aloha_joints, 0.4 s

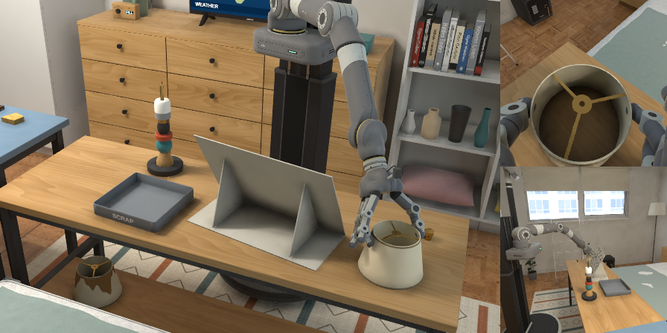R joints -55 81 -8 52 76 6 18, 609 709 105, 45 57 -69, 80 -61 1, 120, tips 0 -76 176, 30 105 172, 0 68 178, -30 103 174. Torso joints 830. Base. Camera 1821 1106 940, -72 -51 -47, -59 81 3
[-0.957, 1.415, -0.141, 0.900, 1.325, 0.103, 0.308, 0.79, 0.000, -0.076, 0.176, 0.030, 0.105, 0.172, 0.000, 0.068, 0.178, -0.030, 0.103, 0.174, 0.830, 0.000, 0.000, 0.000]

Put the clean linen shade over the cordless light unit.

[-0.986, 1.349, -0.196, 0.958, 1.304, 0.139, 0.354, 0.69, 0.000, -0.063, 0.177, 0.030, 0.099, 0.175, 0.000, 0.049, 0.179, -0.030, 0.108, 0.170, 0.831, 0.000, 0.000, 0.000]
